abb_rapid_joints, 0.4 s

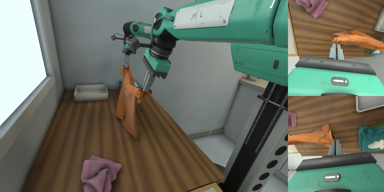R joints 74 60 -75 94 88 -78 26, 632 -363 1047, 13 21 -97, 11 -97 -20, 3. L joints 86 27 -91 103 78 -72 84, 589 12 1056, 18 -23 -96, 9 -96 25, 4. Torso joints 741. Base. Camera 697 457 1227, -21 -89 -41, -98 19 8
T_ROB_R: MoveAbsJ [74.2,60.3,-75.5,94.0,88.5,-78.3,26.2], vmax, fine, tool0;
T_ROB_R: g_MoveTo 2.6;
T_ROB_L: MoveAbsJ [86.0,27.1,-91.5,102.5,78.2,-71.8,83.8], vmax, fine, tool0;
T_ROB_L: g_MoveTo 3.6;
Set_torso [740.6];
Set_base [0.0,0.0,0.0];

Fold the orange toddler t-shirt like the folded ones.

T_ROB_R: MoveAbsJ [78.1,58.9,-73.7,90.2,90.8,-80.8,24.0], vmax, fine, tool0;
T_ROB_R: g_MoveTo 0.0;
T_ROB_L: MoveAbsJ [89.8,26.0,-89.6,101.2,79.5,-74.3,84.8], vmax, fine, tool0;
T_ROB_L: g_MoveTo 4.7;
Set_torso [742.5];
Set_base [-0.1,0.0,0.0];
